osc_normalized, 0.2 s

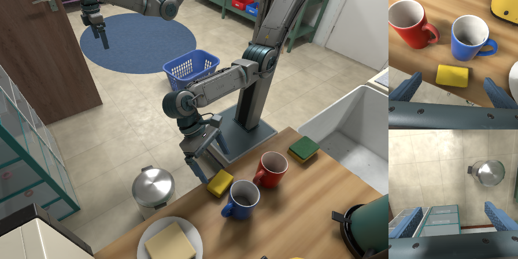R 725 -240 1084, 0 0 -100, 0 100 0, 110. L 681 505 998, -19 56 -81, 95 32 0, 110. Camera 939 760 1548, -39 -54 -74, -81 58 0

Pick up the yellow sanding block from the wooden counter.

[0.000, 0.000, 0.000, 0.000, 0.000, 0.000, -1.00, -0.021, 0.039, -0.131, 0.000, 0.000, -0.053, -1.00]
